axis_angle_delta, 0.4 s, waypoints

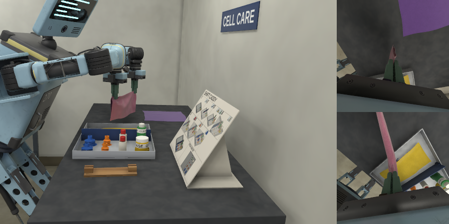R 414 30 181, 0 -1 -100, 92 -39 0, 2. L 501 222 182, -1 -1 -100, 91 -41 0, 2. Base. Camera 586 -1484 462, 6 97 -22, 100 -5 5

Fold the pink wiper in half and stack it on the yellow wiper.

right position: -0.3 -0.5 0.0; rotation: -0.12 -0.23 -0.97 2.0; gripper: 0.3
left position: 0.3 -0.7 0.0; rotation: -0.12 -0.22 -0.97 2.0; gripper: 0.3
base: 0.0 0.0 0.0
